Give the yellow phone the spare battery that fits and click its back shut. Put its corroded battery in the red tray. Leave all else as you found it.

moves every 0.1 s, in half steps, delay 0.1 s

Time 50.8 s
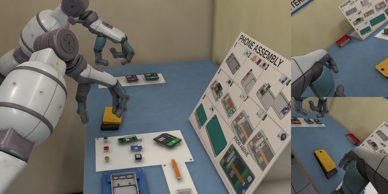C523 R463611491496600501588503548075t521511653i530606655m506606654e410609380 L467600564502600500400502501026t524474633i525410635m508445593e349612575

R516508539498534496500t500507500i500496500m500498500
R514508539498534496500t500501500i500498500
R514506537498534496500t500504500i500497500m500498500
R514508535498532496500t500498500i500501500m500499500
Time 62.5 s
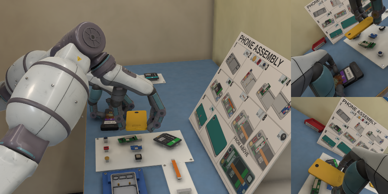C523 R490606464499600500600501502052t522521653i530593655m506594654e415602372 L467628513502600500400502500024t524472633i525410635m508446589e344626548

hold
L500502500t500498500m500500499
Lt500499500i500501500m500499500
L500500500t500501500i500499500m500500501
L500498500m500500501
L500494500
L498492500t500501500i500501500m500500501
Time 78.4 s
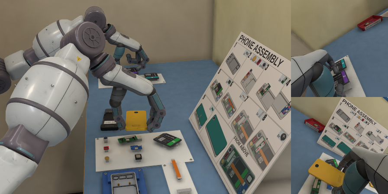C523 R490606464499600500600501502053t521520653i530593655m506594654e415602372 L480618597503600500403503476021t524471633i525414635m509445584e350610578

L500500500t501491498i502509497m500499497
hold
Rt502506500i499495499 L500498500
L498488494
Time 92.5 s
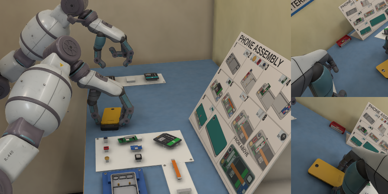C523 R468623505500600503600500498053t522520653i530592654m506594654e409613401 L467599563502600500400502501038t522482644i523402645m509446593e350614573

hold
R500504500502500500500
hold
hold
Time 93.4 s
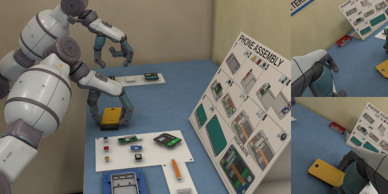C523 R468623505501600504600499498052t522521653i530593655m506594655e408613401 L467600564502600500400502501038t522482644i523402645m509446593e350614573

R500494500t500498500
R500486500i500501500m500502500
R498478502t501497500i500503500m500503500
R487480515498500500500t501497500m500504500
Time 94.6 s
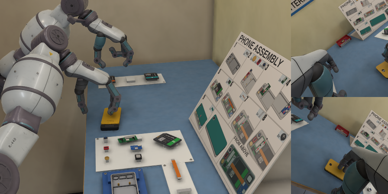C523 R457618515501600501600499500062t522516653i530599655m506599654e409612412 L467599563502600500400502501038t522482644i523402645m509446593e350614573

hold
hold
R500510500
R500522500
R500530500
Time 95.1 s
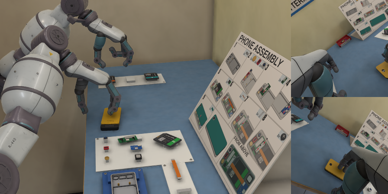C523 R457619515500600501600500500062t522517653i530599655m506599654e408613411 L467600564502600500400502501038t522482644i523402645m509446593e350614573

R500534500
R500544500
R500548500m500502501
R500538500i501502501
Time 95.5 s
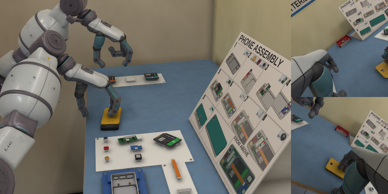C523 R457621515504600502600496500061t522517653i529598654m505598653e407613410 L466599563502600500400502501038t522482644i523402645m509446593e350613573

R500526500m501502502
R502512500m501502502e508496506
R504500500497498512500t500498500i501504501m501504502
R508488496i501505501m500505502
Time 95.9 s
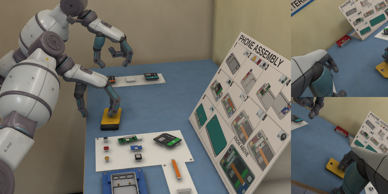C523 R457620515504600501600496500062t522517653i530599655m506599654e408613411 L467600563502600500400502501038t522482644i523402645m509446593e350614573

R515478487m500506501
R531478471i500501500m500501500
R544490456t500499500i499499499m500499499
R544498456m500498499
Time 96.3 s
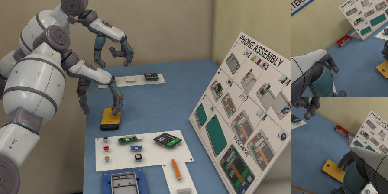C523 R460617512501600500600499501068t522515653i531603655m506604655e410612409 L467599564502600500400502501038t522482644i523402645m509446593e350614573

R533500469
R517500483
hold
hold
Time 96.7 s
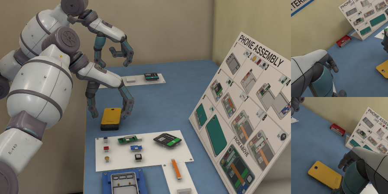C523 R467617505500600500600500501067t521514653i530602654m506602655e411611404 L467599563502600500400502501038t522482644i523402645m509446593e350614573

hold
R500488500e510492502
R500476500t500498500i500501500m500502500
R496456494t500494500i500505500m500505500
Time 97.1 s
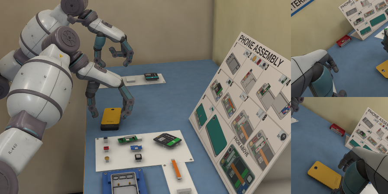C523 R467615505500600500600500501067t521514653i530602654m506602655e413610404 L467599563502600500400502501038t522482644i523402645m509446593e350614573

R489446486t500491500i500508500m500508500
R483448479t500490500i500510500m500509500
R477460473
R477464471e537470466
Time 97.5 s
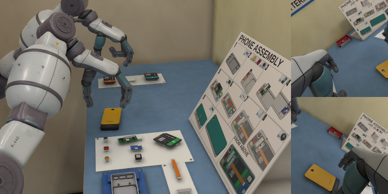C523 R465606503500600501600500501083t521506653i530610655m506610655e415608404 L467599564502600500400502501038t522482644i523402645m509446593e350614573

R479468473e589418430
R481474471e606390417
R483478469e583400432
R481480473e556422452
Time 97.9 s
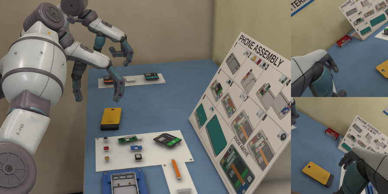C523 R460599497502600500600498501090t521503653i530613655m506613654e429595392 L467599564502600500400502501038t522482644i523402645m509446593e350614573

R483480479e540438464
R487486483e529454475
R493494488e513476487
R498498496e504492496
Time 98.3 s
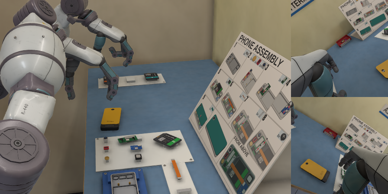C523 R457595492501600500600499501090t521503653i530613655m506613654e438581383 L467600563502600500400502501038t522482644i523402645m509446593e350614573

hold
hold
hold
hold
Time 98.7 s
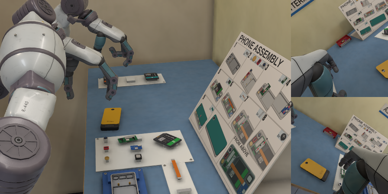C523 R456594491500600500600500501090t521503653i530613655m506613654e439580383 L467600563502600500400502501038t522482644i523402645m509446593e350614573

hold
hold
hold
hold
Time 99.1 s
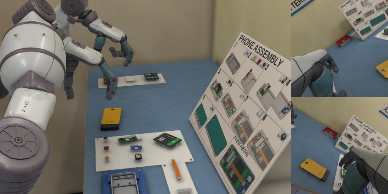C523 R456594491500600500600500501090t521503653i530613655m506613654e439580383 L467600563502600500400502501038t522482644i523402645m509446593e350614573

hold
hold
hold
hold
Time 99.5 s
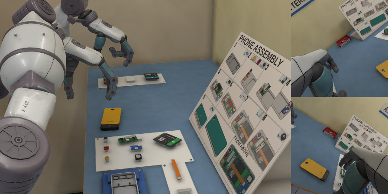C523 R456594491500600500600500501090t521503653i530613655m506613654e439580383 L467600563502600500400502501038t522482644i523402645m509446593e350614573

done
